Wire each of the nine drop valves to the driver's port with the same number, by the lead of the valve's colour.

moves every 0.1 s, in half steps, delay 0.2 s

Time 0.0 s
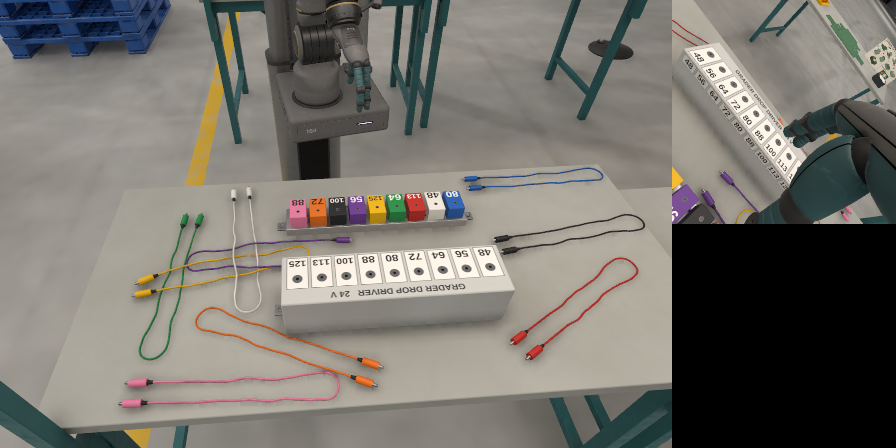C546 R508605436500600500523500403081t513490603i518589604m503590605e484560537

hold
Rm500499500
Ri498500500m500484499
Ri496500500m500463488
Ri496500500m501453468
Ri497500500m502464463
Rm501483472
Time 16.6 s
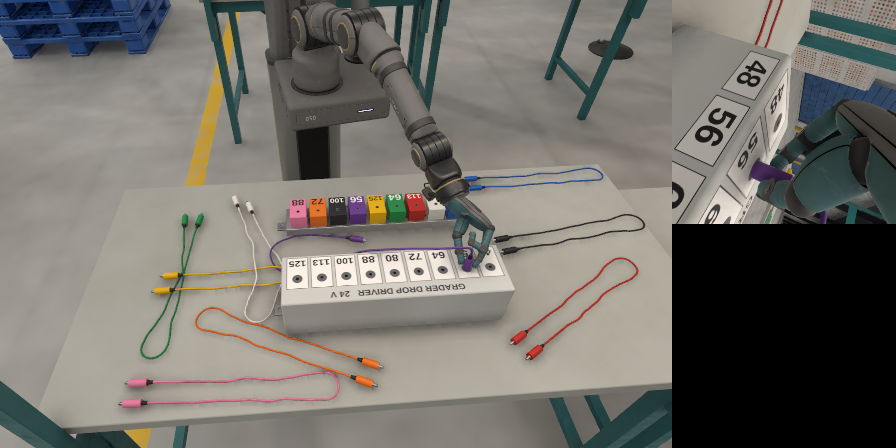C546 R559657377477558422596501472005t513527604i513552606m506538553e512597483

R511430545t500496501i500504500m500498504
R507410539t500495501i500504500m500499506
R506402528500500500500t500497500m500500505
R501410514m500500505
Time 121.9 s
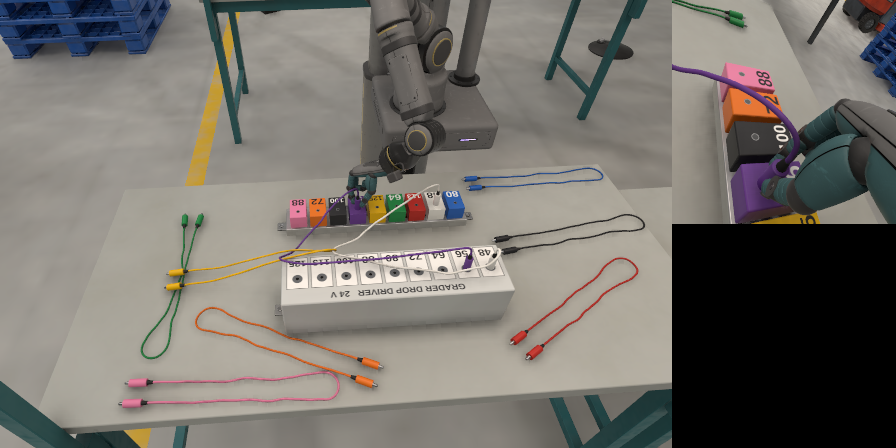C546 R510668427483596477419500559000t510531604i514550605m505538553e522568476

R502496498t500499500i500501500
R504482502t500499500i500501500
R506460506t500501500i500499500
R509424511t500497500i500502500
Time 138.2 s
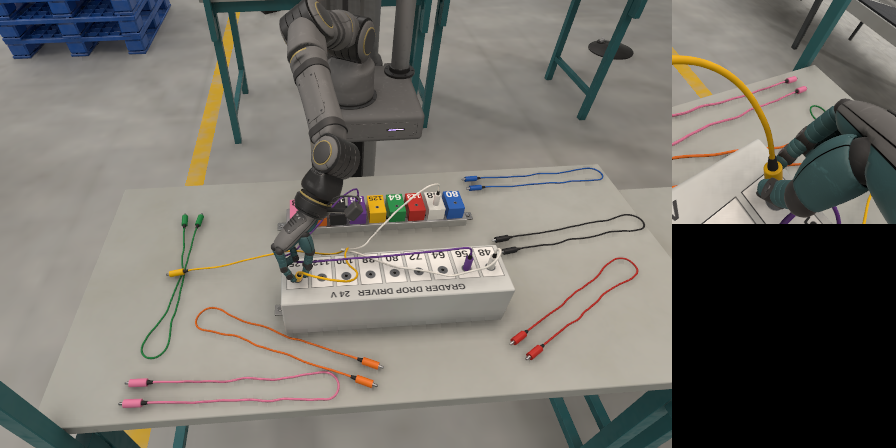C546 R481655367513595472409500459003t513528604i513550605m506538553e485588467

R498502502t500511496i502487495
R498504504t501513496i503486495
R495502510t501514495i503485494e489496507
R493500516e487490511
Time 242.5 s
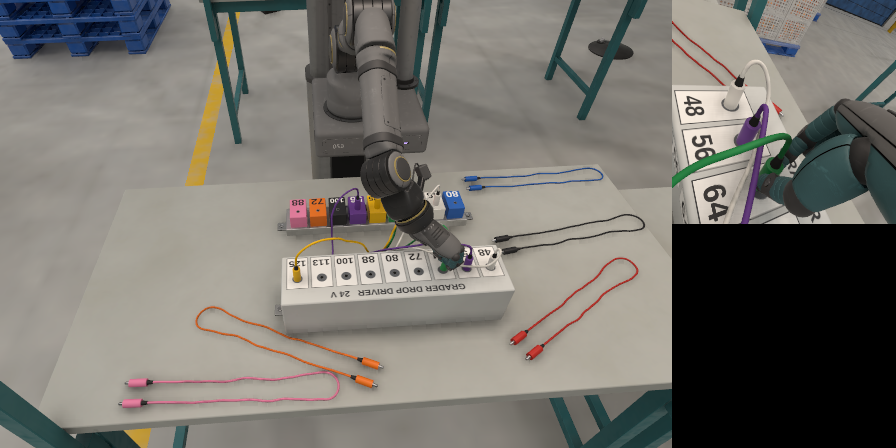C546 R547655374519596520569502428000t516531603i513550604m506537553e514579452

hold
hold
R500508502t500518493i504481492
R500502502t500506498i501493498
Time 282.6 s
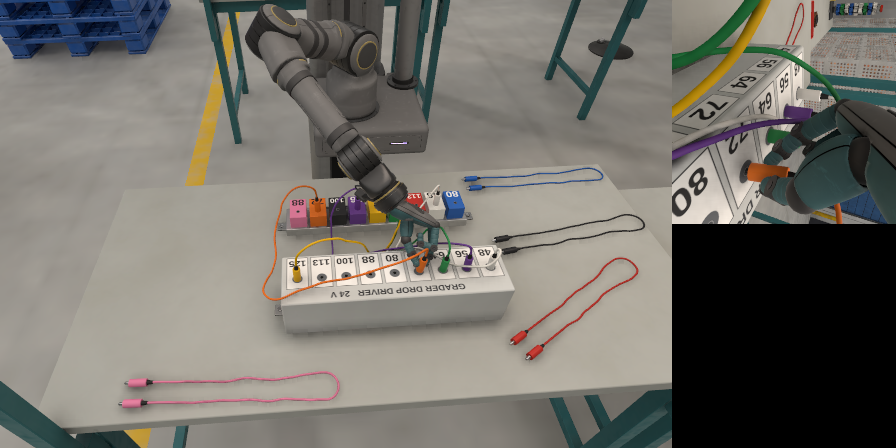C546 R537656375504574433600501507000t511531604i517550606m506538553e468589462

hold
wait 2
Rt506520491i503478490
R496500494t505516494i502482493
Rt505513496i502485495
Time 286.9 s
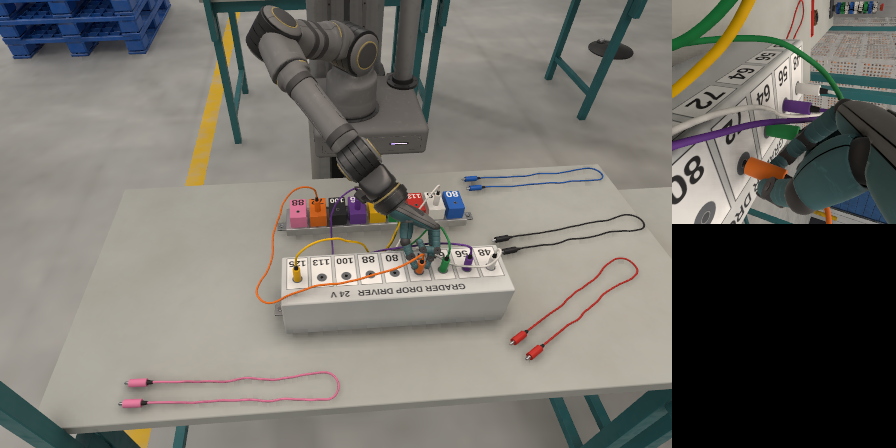C546 R536655373503574433600502507002t513529604i513550605m506537560e469589461

Rm500500497
hold
Rt502515495m500500498
hold
Rm500500498
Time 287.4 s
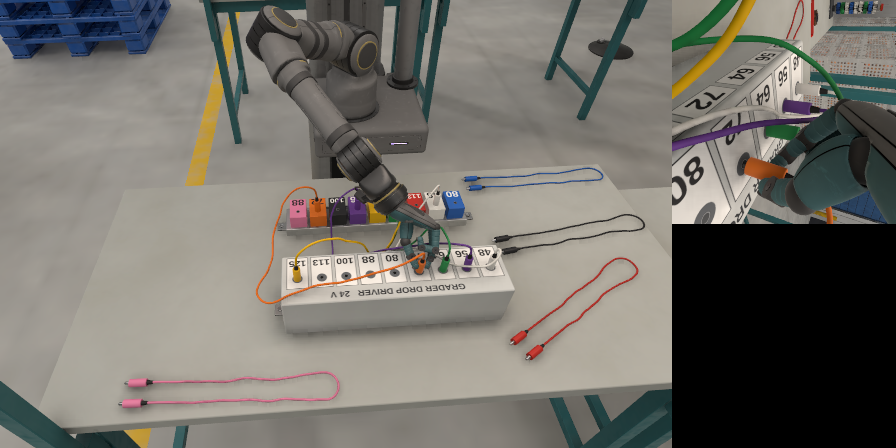C546 R536655373504574433600502507002t513529604i514550605m506537555e469589461

Rt501511496i501489496
Rt500504499i500496499m499500500
Rt500499500i500501500m500500501
Rt500499500i500501500
Rt500498500i500502500
Rt500498500i500502500
Rt500497500i500503500
Ri500502500m500500501
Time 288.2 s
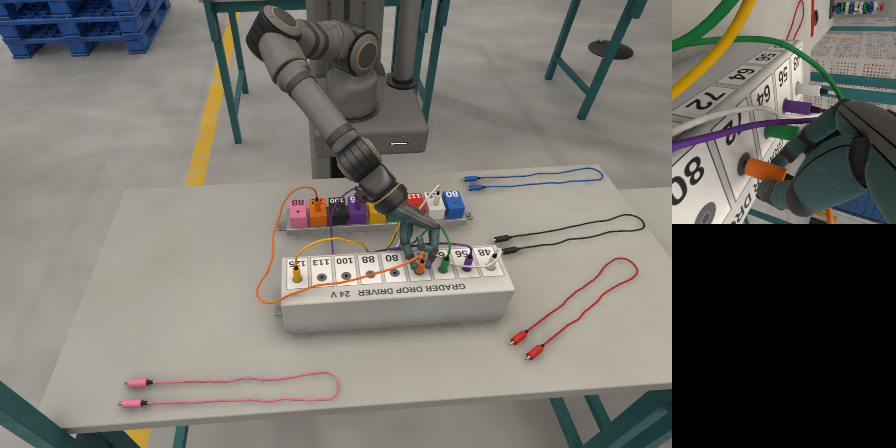C546 R536655373503574433600502507006t512526605i513553606m506537555e469589461

Rm500499503
Rm500499504
Rm500500504
R500498502m500500504
R500498504m500500502
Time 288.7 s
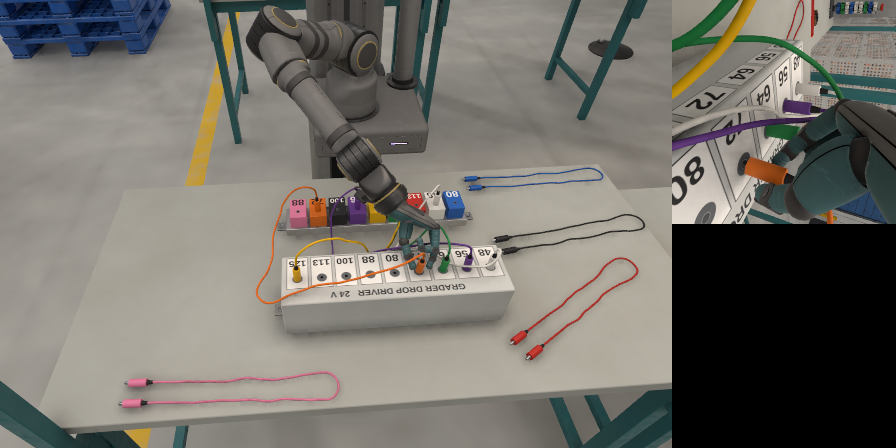C546 R536655373503574433600502507009t512525605i513555606m506536559e469589461

Rm499500502
hold
hold
Rt501503500i500496500
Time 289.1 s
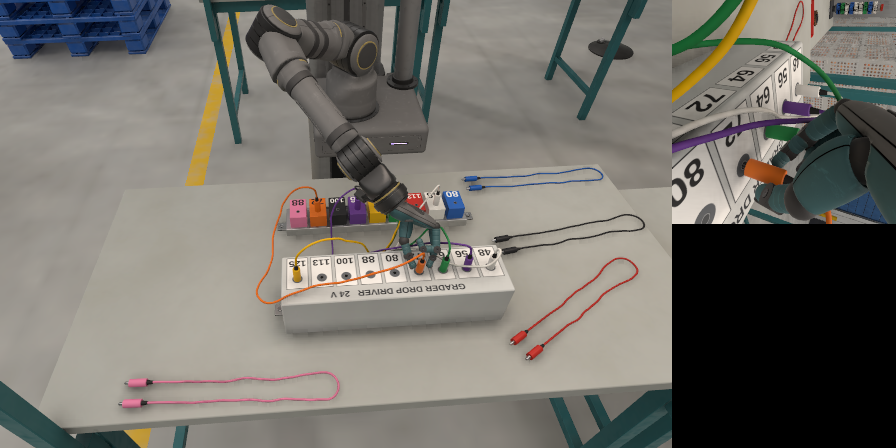C546 R536655374503574433600502507009t512525605i513555606m505536562e469589461

Rt500505500i500494500
Ri500494500
Rt500505500i500493500
Rt501504499i501494498
Rt501509497i502489496m500500498
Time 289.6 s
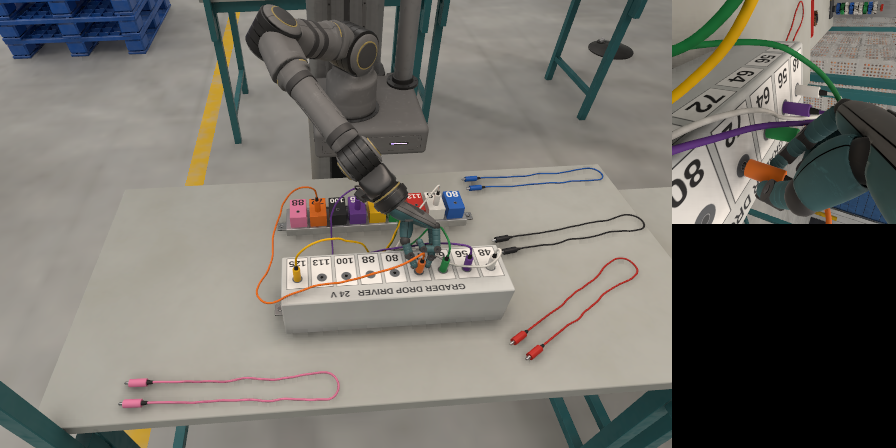C546 R536655374504574433600502507004t512527605i513551606m505537562e469589461

Rt502515494i503485493m501500497
hold
Rt502516494i503484494m500500497
Rt501516495m500500497
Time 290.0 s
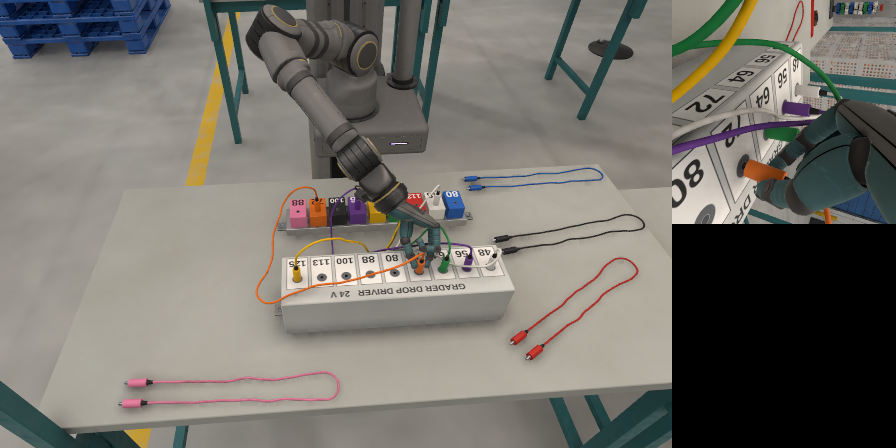C546 R537655374504574433600502507002t513528604i514549606m505537560e469589461

hold
Rm500500497
hold
hold
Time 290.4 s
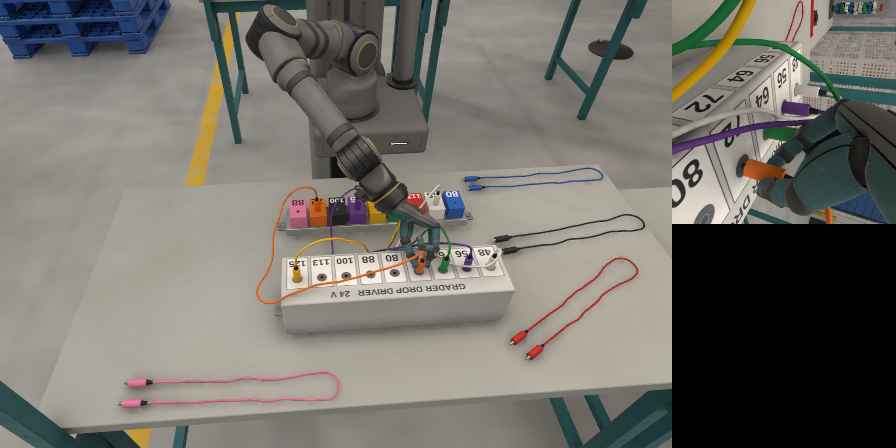C546 R537655374504574433600502507002t513529604i516550606m505537557e469589461

R498500502t502523490i502475488m500501498
R496502504t504531484i504467481
R496504504t504532483m500501498
R496506504
R498508502
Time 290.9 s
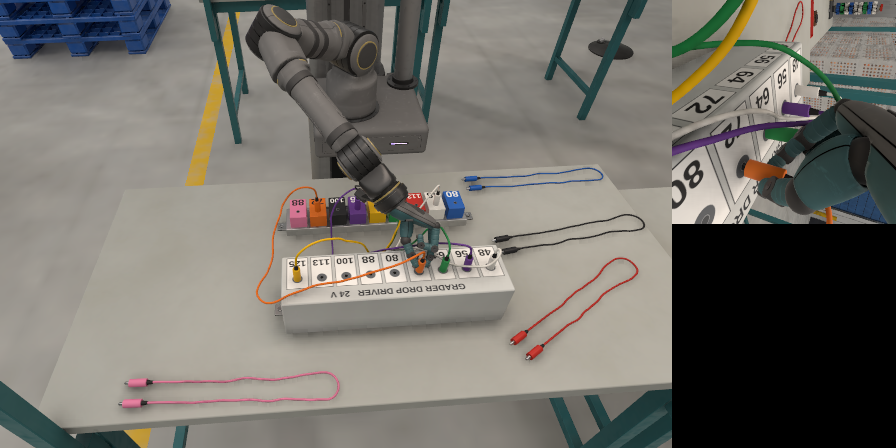C546 R536655374504574433600502507001t512530604i514549606m505538554e468589462

R498510500i507467480
R498512500500500500500
R498514500
R496516500
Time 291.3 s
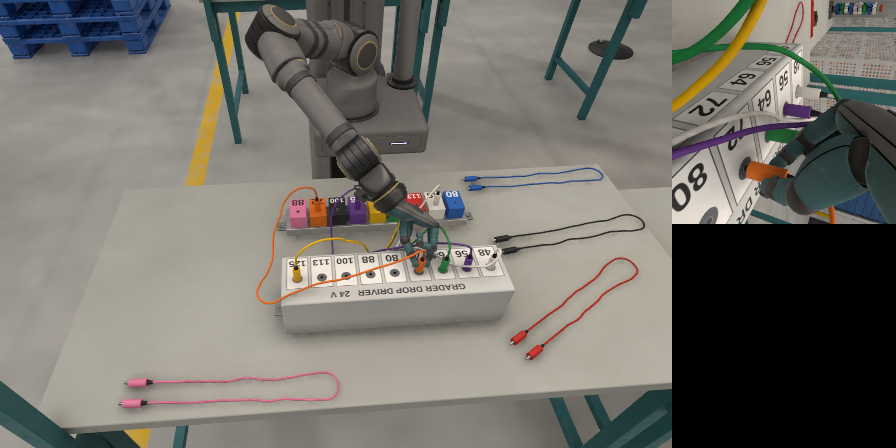C546 R536655374504574433600501507001t511530604i513550606m505538553e468589462

R496516498
R496518498
R496518498
hold
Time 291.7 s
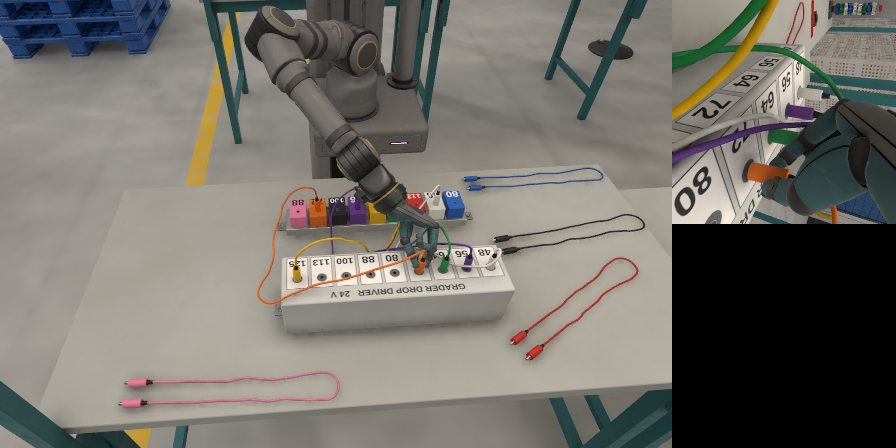C546 R537656374504574433600501507001t510531604i513550606m505538553e468590461

hold
hold
hold
R498506496t507528486i506469483
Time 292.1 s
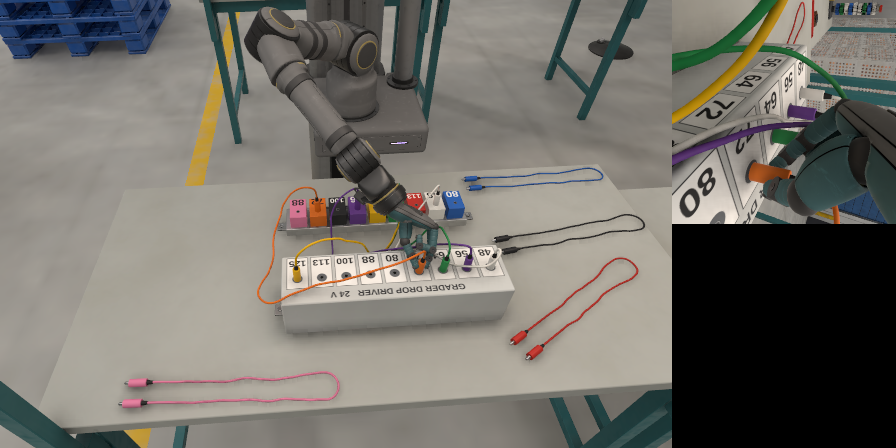C546 R536657375504574432600501507001t509531604i513550606m505538553e468590461

R498498496t506514494i503483492m500500502
Rt504498500i500500499m500499505
R498496500t504492501i500506500m500499505
R497484510t503492501i500507500
R496462524t503495501i500503500m500500502
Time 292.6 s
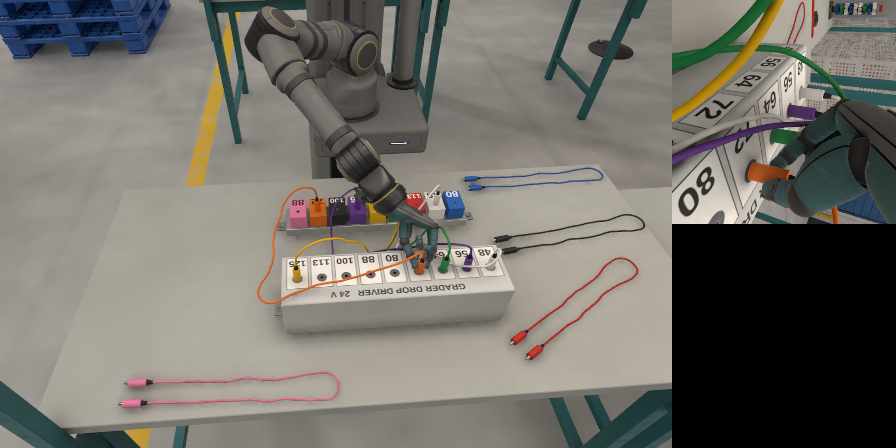C546 R536656374504574433600501507002t510529604i513551605m505538555e468590462

R498426536t501495500i500504500m500500502
R497398540t500498500
R498392532i500502500m500500502
R499406518m500500502
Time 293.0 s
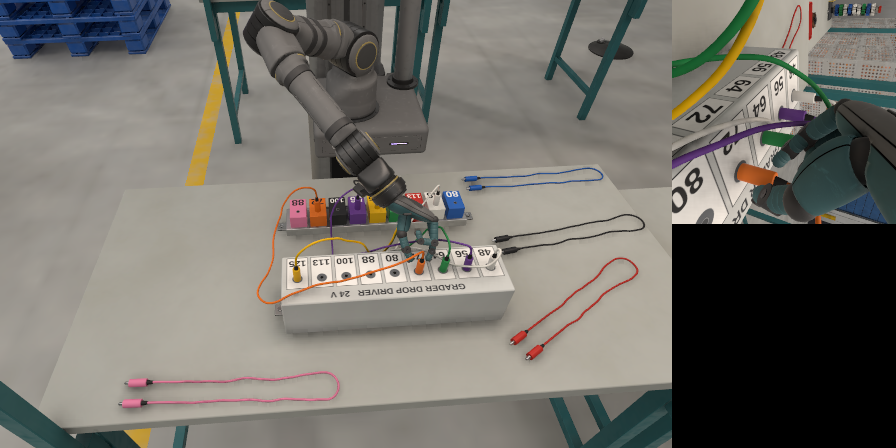C546 R536652377504574433600501507012t513522605i513556606m505537559e467586464

R499438508
R500466502
R500486500m500500501
hold
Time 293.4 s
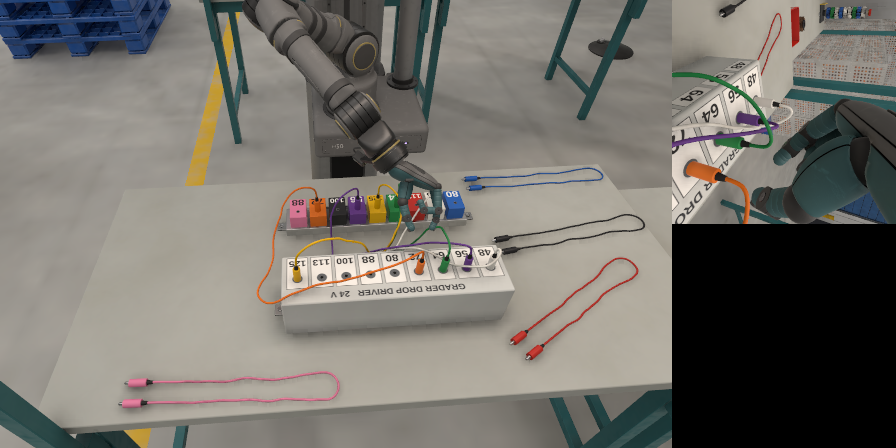C546 R536636381504574433600502507014t513521605i513558606m505537561e467578472

hold
hold
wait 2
B501500501
hold
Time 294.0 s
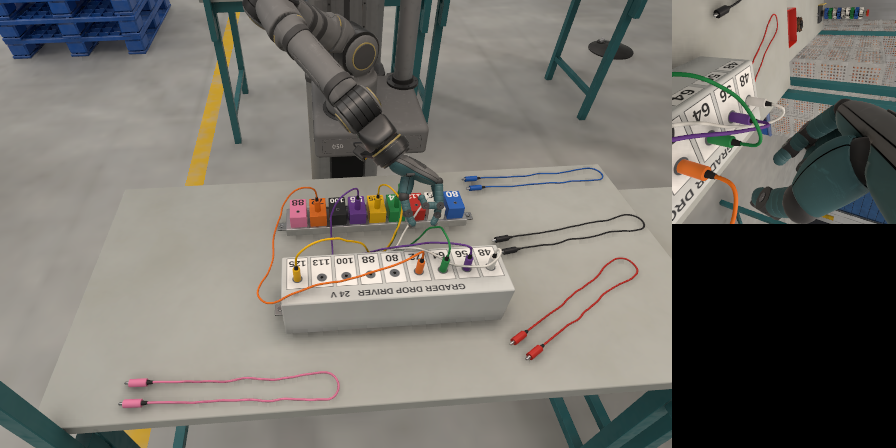C546 R536635381504574433600501507014t513521605i513558606m505537562e468578472

hold
hold
hold
R483500485506508500500t500506500i500494500
R462502471514516499500
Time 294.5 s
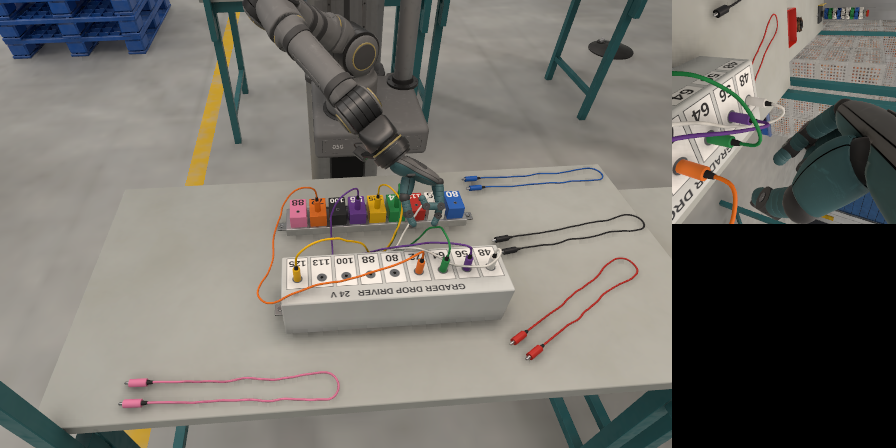C546 R536635381504574433600501507014t513521605i513558606m505537562e468578471

R433504461522526498500i500494500
R412506466528532498500t499505500i500494500
R399506489532536496500t499505500i500494500
R392506519532538494500t500505500
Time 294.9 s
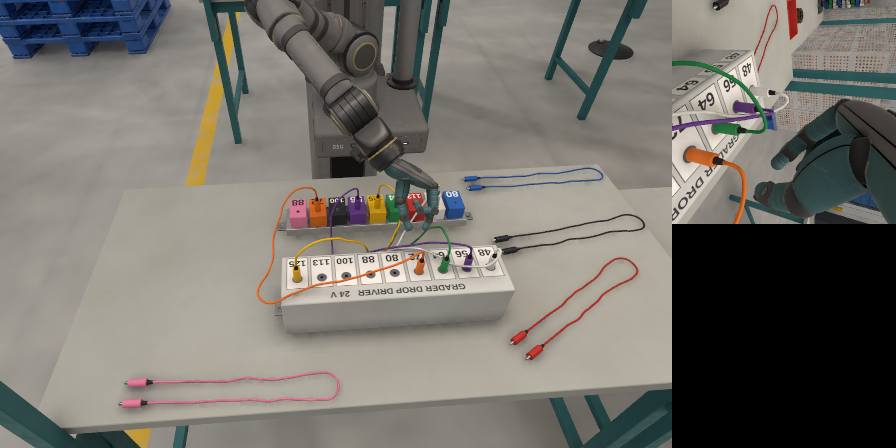C546 R530636377499579439600501499006t513526605i513552606m505537562e469577471

R393506547533540492500t501504498i501494498
R395506563533540490500t501513496i502486495m500500498
R403506573533540488500t500501500i500499500m500500501
R406506580533540486500i499503501m500500501
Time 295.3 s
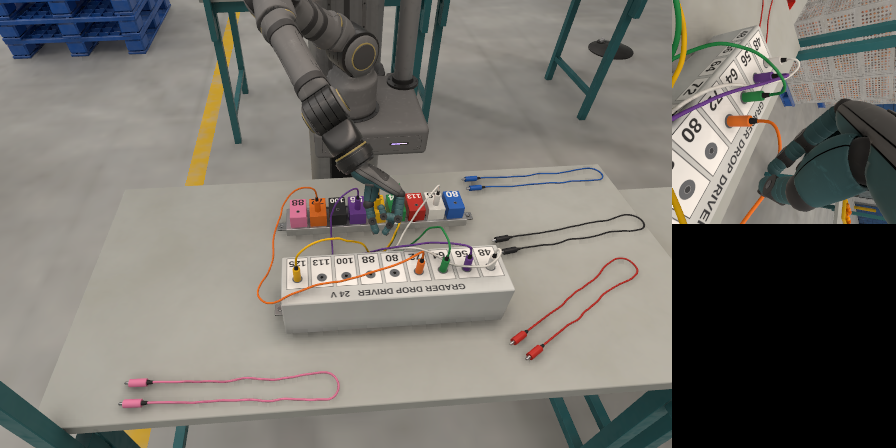C546 R513637380491588454598499479000t513532604i514545605m505537562e467574477

R412506584533540486500
R414506588533540484500
R419506593531540482500
R423506597529538480500
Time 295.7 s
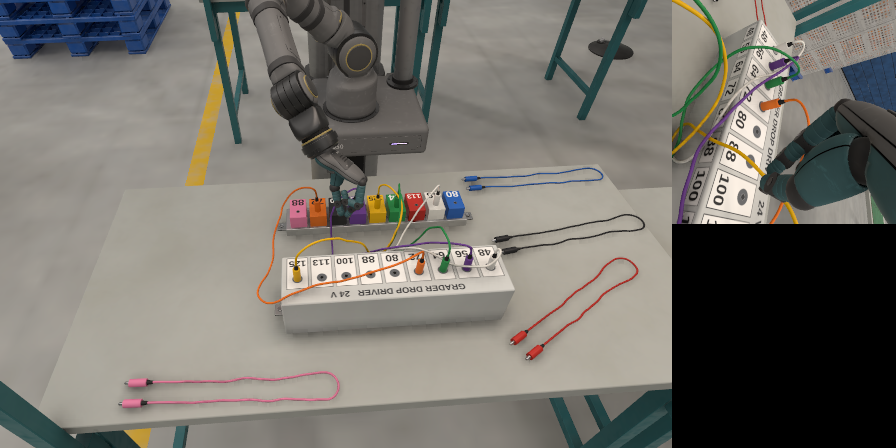C546 R501638391489595470592498461000t513532604i514546605m505537563e466570486

R429506601528538478500
R435506604528538478500
R440506608526538476500
R446508611526538476500
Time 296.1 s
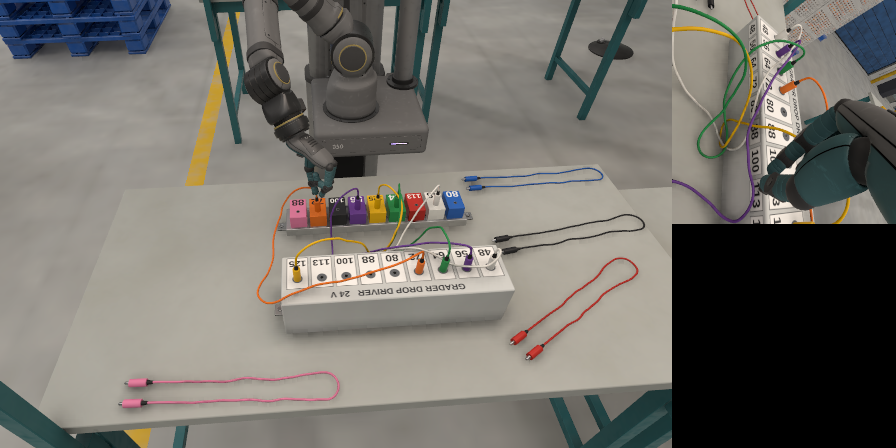C546 R487639409496599488580496440000t513532604i514546605m505537563e465566502

R450516611524538474500
R455526605522536473500
R464540586516528477500
R476546560511520485500
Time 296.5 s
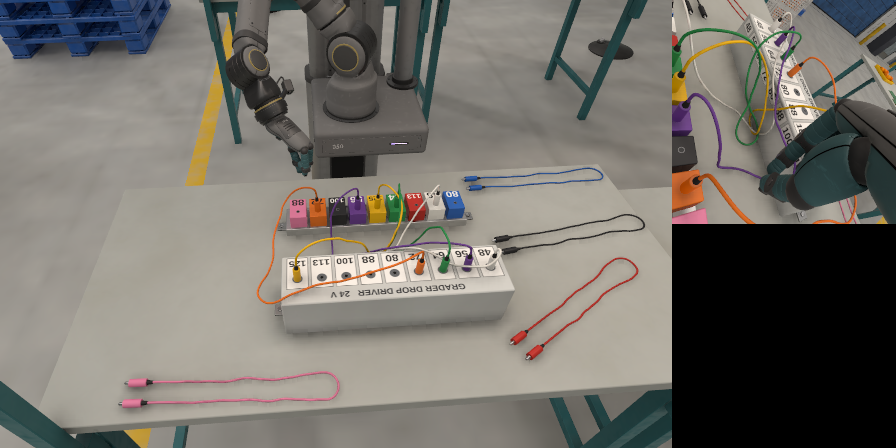C546 R479641426508600501565495424000t513532604i514546605m505537563e468565516

R488538533
hold
R498510504
hold
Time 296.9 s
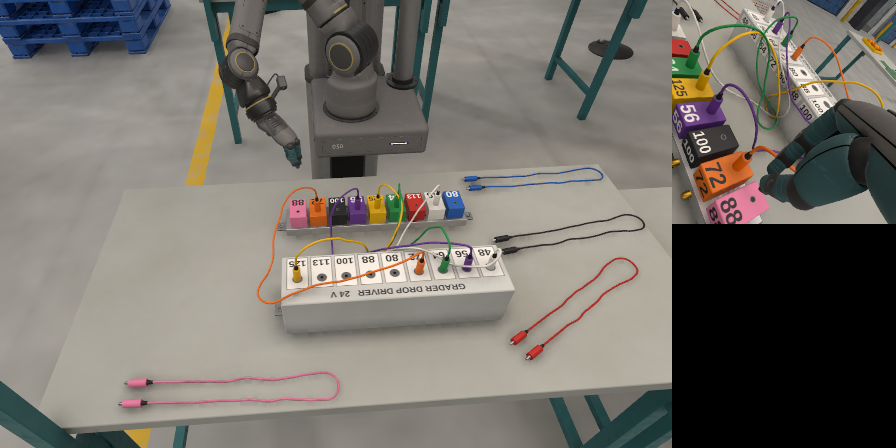C546 R476647436517598505556495417000t513532604i514546605m505537563e467567521

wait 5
R500500496
hold
hold
hold
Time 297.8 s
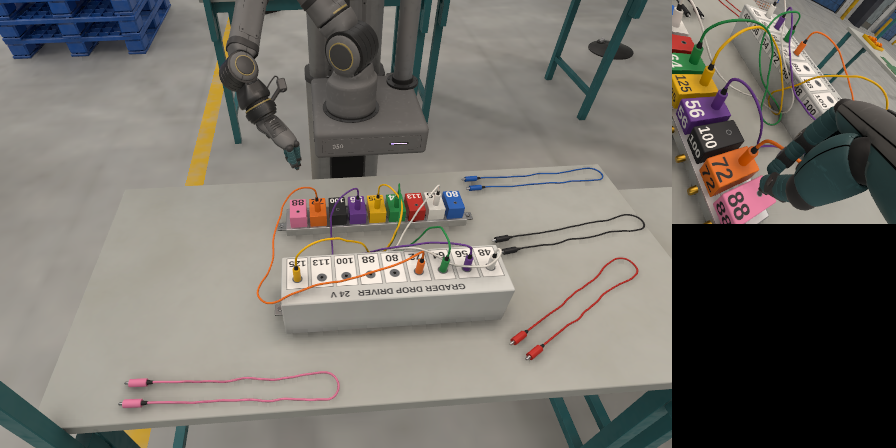C546 R476648436517598505556495417000t513532604i514546605m505537563e467567521

hold
R502522500
R502548500
R502568498
R500576498
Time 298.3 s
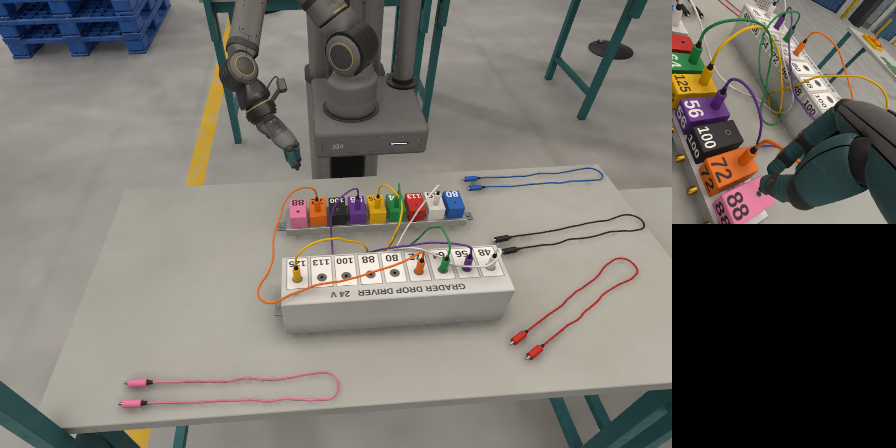C546 R476649436517598505556495417000t513532604i514546605m505537563e466568520

R500570498
R500562500500500500500
R500554500
R500548496
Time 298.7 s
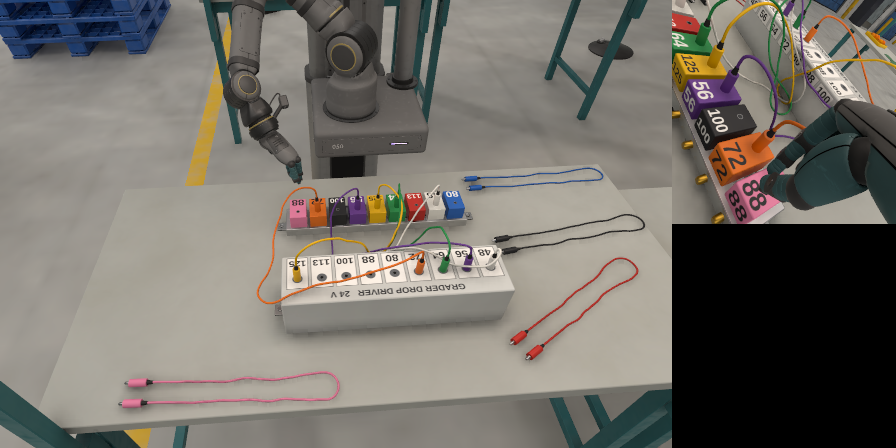C546 R476659436517598505556495417000t513532604i514546605m505537563e461571518

R504534478
R507520460
R510508445
R510502437
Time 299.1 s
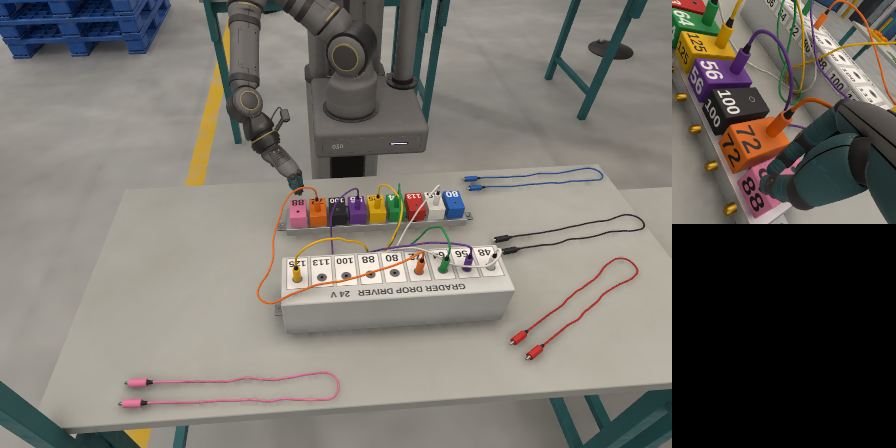C546 R476667435518598505556495417000t513532604i514546605m505537563e456576513

R513500435
R513498435
R513498435
R511500435
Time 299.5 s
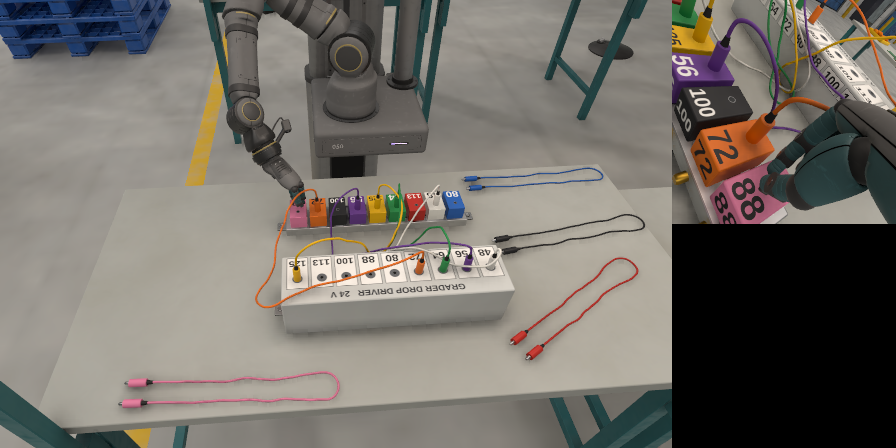C546 R477668427517598506556495417000t513532604i514546605m505537563e455577507

R511500433
R510496437
R507476460
R503450486
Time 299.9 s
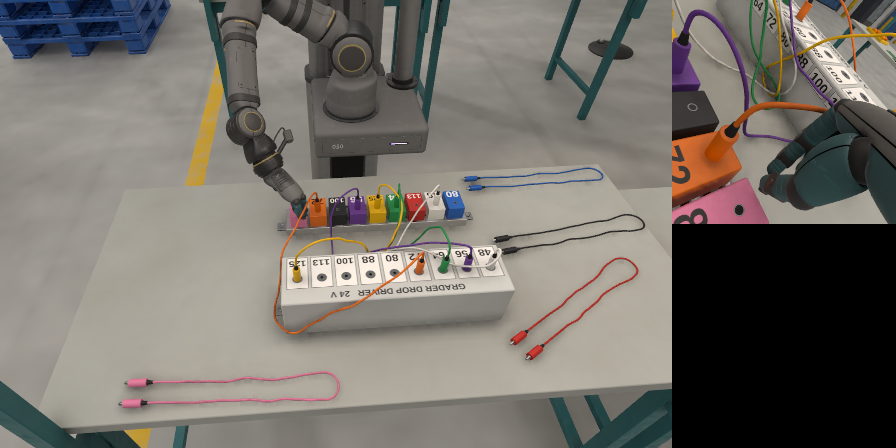C546 R479668417517598506556495417000t513532604i514546605m505537563e454579499

R500428504
R499418510
R499414508
R500416506
